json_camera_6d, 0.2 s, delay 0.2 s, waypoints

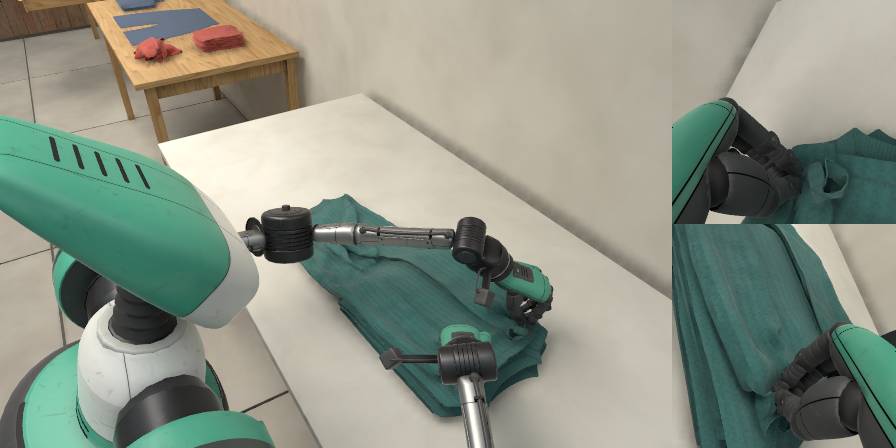R 200 250 871, 16 73 66, 15 -68 72, 0, tips 13 50 120, 17 59 126, 2 56 126, -13 50 121, -28 52 109. L 353 178 963, 15 73 67, -98 2 21, 0, tips 15 -39 125, 22 -52 126, 3 -53 126, -12 -47 122, -27 -49 109. Base. Camera 793, -4 -80 -60
{"right": {"position": [0.200, 0.250, 0.871], "rotation": [-0.976, 0.017, 0.216, 0.147, -0.680, 0.718], "gripper": 0.000, "thumb": [0.013, 0.050, 0.120], "index": [0.017, 0.059, 0.126], "middle": [0.002, 0.056, 0.126], "ring": [-0.013, 0.050, 0.121], "little": [-0.028, 0.052, 0.109]}, "left": {"position": [0.353, 0.178, 0.963], "rotation": [-0.140, 0.686, -0.714, -0.978, 0.017, 0.207], "gripper": 0.000, "thumb": [0.015, -0.039, 0.125], "index": [0.022, -0.052, 0.126], "middle": [0.003, -0.053, 0.126], "ring": [-0.012, -0.047, 0.122], "little": [-0.027, -0.049, 0.109]}, "base": [0.000, 0.000, 0.000]}

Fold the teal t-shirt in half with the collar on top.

{"right": {"position": [0.201, 0.251, 0.870], "rotation": [-0.976, 0.016, 0.215, 0.146, -0.685, 0.714], "gripper": 0.000, "thumb": [0.019, 0.071, 0.109], "index": [0.020, 0.039, 0.118], "middle": [0.004, 0.046, 0.120], "ring": [-0.013, 0.051, 0.121], "little": [-0.028, 0.053, 0.109]}, "left": {"position": [0.354, 0.179, 0.962], "rotation": [-0.139, 0.687, -0.713, -0.978, 0.016, 0.206], "gripper": 0.000, "thumb": [0.020, -0.076, 0.105], "index": [0.019, -0.031, 0.115], "middle": [0.005, -0.041, 0.120], "ring": [-0.012, -0.047, 0.122], "little": [-0.027, -0.049, 0.109]}, "base": [0.000, 0.000, 0.000]}
